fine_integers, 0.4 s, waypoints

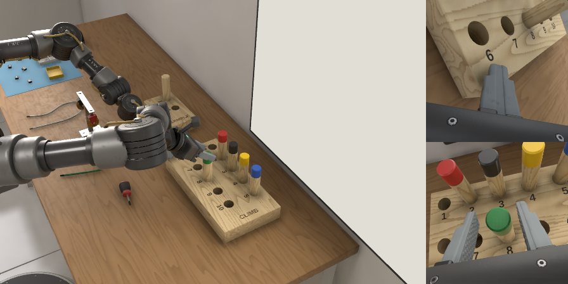R 661 -272 163, 75 -2 -66, -3 -100 0, 46. L 613 -123 67, 29 -80 -53, -61 -58 54, 0. Base. Camera 41 -1280 1182, 41 65 -64, 84 -54 0
66053,-27202,16253,28504,-386,12925,4631,61309,-12282,6707,21381,-5782,7038,0,0,0,0

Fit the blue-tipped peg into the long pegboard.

67621,-32601,18437,28520,-394,12874,4631,61333,-12307,5807,21549,-5809,6905,0,19,-2,-4
